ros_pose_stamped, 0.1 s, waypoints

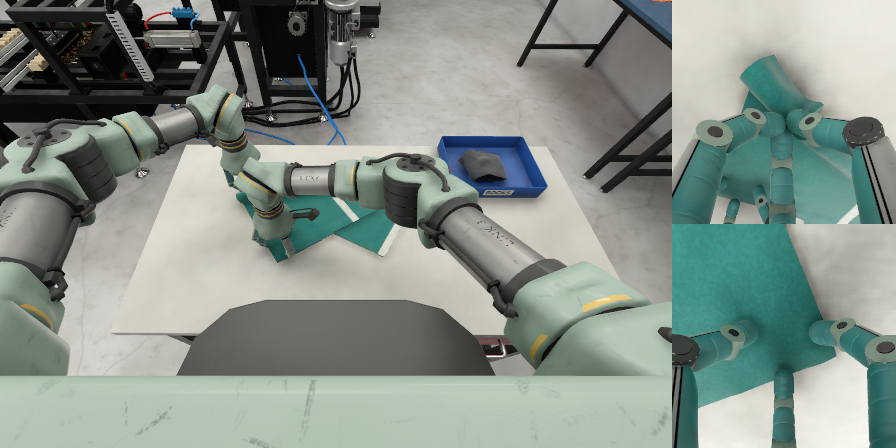R 451 140 861, 0 -1 -100, -91 41 0, 46, tips 0 -31 147, 27 15 146, -27 15 147. L 598 231 904, -1 0 -100, 100 -8 -1, 1, tips 0 11 144, 6 -4 143, -4 -5 142. Base. Head 0 57. Camera 97 2 1506, 54 0 -84, 0 -100 0
right_pose: {position: {x: 0.4507, y: 0.1399, z: 0.8610}, orientation: {x: 0.542, y: -0.840, z: 0.003, w: 0.000}}
right_gripper: {position: 0.0461}
right_thumb: {thumb_x: 0.0000, thumb_y: -0.0313, thumb_z: 0.1467}
right_index: {index_x: 0.0268, index_y: 0.0155, index_z: 0.1463}
right_middle: {middle_x: -0.0268, middle_y: 0.0153, middle_z: 0.1467}
left_pose: {position: {x: 0.5981, y: 0.2305, z: 0.9044}, orientation: {x: -0.735, y: -0.678, z: 0.002, w: 0.002}}
left_gripper: {position: 0.0005}
left_thumb: {thumb_x: 0.0000, thumb_y: 0.0110, thumb_z: 0.1441}
left_index: {index_x: 0.0060, index_y: -0.0041, index_z: 0.1429}
left_middle: {middle_x: -0.0044, middle_y: -0.0048, middle_z: 0.1424}
base: {forward: 0.0000, left: 0.0000, turn_left: 0.000}
head: {pan: 0.000, tilt: 1.000}

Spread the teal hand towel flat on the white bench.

right_pose: {position: {x: 0.4508, y: 0.1402, z: 0.8580}, orientation: {x: 0.543, y: -0.840, z: 0.001, w: 0.001}}
right_gripper: {position: 0.0464}
right_thumb: {thumb_x: 0.0000, thumb_y: -0.0310, thumb_z: 0.1471}
right_index: {index_x: 0.0275, index_y: 0.0164, index_z: 0.1467}
right_middle: {middle_x: -0.0270, middle_y: 0.0160, middle_z: 0.1464}
left_pose: {position: {x: 0.5977, y: 0.2310, z: 0.9041}, orientation: {x: -0.736, y: -0.677, z: 0.000, w: 0.000}}
left_gripper: {position: 0.0165}
left_thumb: {thumb_x: 0.0000, thumb_y: -0.0082, thumb_z: 0.1314}
left_index: {index_x: -0.0164, index_y: 0.0097, index_z: 0.1235}
left_middle: {middle_x: 0.0170, middle_y: 0.0100, middle_z: 0.1233}
base: {forward: -0.0004, left: 0.0004, turn_left: 0.000}
